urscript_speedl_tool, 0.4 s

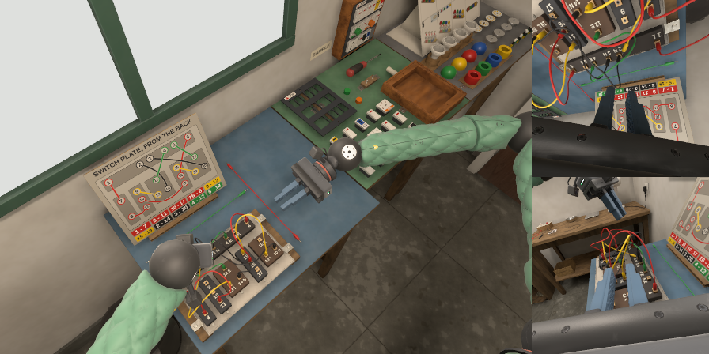R 58 838 431, -79 23 -56, -58 0 81, 17. L -157 829 297, -4 90 44, -100 0 -8, 17. Base. Camera 1028, 2 86 52, 100 -2 0

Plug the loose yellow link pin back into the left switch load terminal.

speedl(in_tool([0.002, -0.004, 0.002, 0.02, 0.05, -0.01]), a=5) # right
rq_move(215) # right
speedl(in_tool([0.010, 0.011, 0.018, 0.14, -0.08, 0.28]), a=5) # left
rq_move(215) # left
set_base([0.000, 0.000, 0.000])
